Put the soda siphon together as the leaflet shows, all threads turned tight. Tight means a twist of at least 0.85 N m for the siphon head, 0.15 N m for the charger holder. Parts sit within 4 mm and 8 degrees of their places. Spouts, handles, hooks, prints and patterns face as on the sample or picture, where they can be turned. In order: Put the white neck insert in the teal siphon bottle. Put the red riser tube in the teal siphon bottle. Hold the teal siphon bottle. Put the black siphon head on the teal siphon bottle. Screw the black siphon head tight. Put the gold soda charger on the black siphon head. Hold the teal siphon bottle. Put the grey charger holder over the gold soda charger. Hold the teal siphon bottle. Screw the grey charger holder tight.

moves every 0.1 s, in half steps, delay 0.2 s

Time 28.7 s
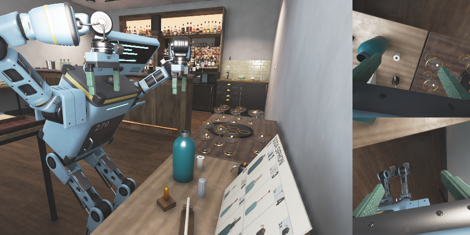C515 R440524419499600500463500407110e369484391 L505529486501600499537500593110e496502558

hold
R500496500 L500496500
R499486501e497486505 L499486501e510508493
R499474501e494470508 L497472500e515506490
R499462501e492458509 L500462500e511492488
R500454500e495454510 L500454500499500499500e505482488
R500448500499500499500e495454510 L500448500e502476487
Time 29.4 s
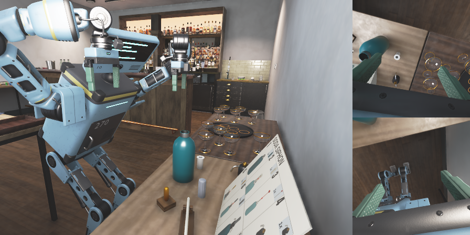C515 R439520419499600500463500407110e368481392 L505525486501600499537501593110e497502557

R500452500e495454510 L500450500e498472489
R500456500e497456508 L500456500e496466493
R500458500e497458505 L500460500e495462497
R499458501e497458505 L499460501e493460498
R499462501e497458505 L499462501e493460498
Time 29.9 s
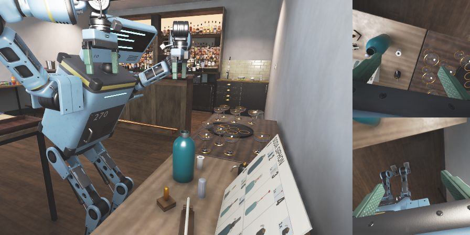C515 R439506419500600499463499407110e367468395 L505511486501600499537501593110e497495555

R500462500e495458507 L500460500e493460498
R500460500e495458507 L500458500e492458497
R500460500e495458507 L500460500e492460500
R500460500e494458505 L500462500e492460500
R500464500e496456504 L500464500e492462500
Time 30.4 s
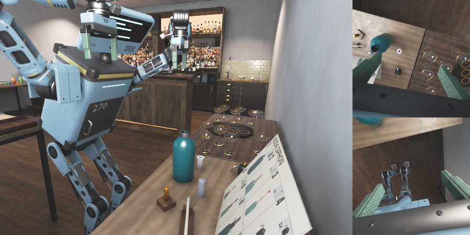C515 R439495419500600499463499407110e366457396 L504500487501600499537501593110e495484554

R500464500e496454504 L500462500e492462500
R500460500e495452507 L500460500e490460498
R501464499e497454505 L501468499e490462498
R504478499e499456501 L501480499e493468501
R506492497501500501500e503472500 L503494497501500501500e496484501
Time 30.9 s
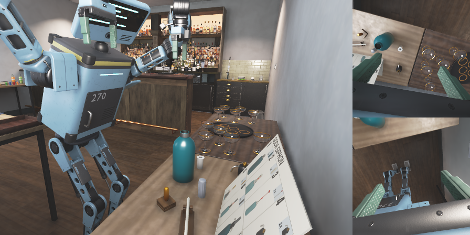C515 R439484419500600499463499407110e365444398 L504489487501600499537501593110e493473554

R503502497 L504504499
hold
hold
hold
hold
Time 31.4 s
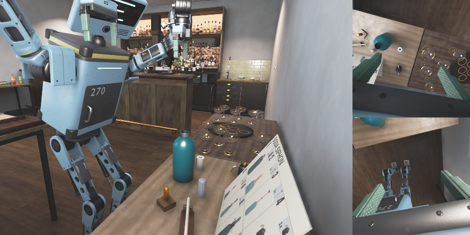C515 R440483419499600500463500407110e366439398 L505489486500600499537501593110e492470554

B503501496
B511503486
B522505471
B533507456
B542508444
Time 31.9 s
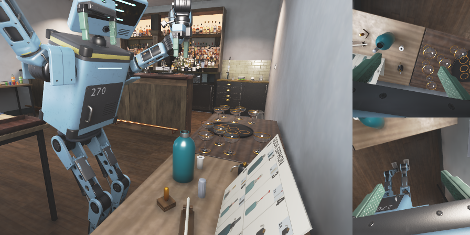C515 R439483417500600500461500408110e366438398 L506488483501600499540501592110e495469552

B548509436
B552510431
B553510430
B550510433
B545509439
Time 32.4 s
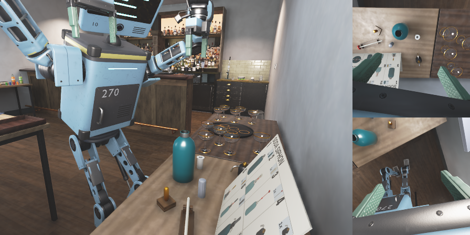C515 R441483401499600500441500419110e365439399 L522488449500600499560501580110e524469522

B538508449
B528506462
B517504476
hold
hold
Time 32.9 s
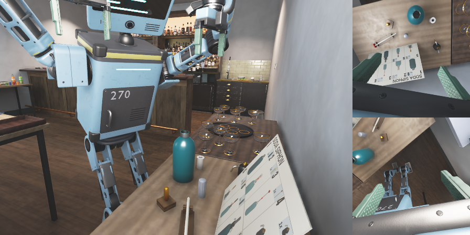C515 R441483386499600500426500432110e364438400 L529489418500600500574500567110e545469486

hold
hold
hold
hold
hold
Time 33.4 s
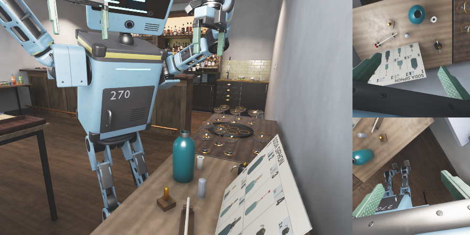C515 R439483387499600500426500433110e364438401 L528488418500600499574501567110e546469484

hold
L500506503500496500500
L503514506500490500500e508496515
L507526510500482500500e514494528
L508534517500474500500e517490534
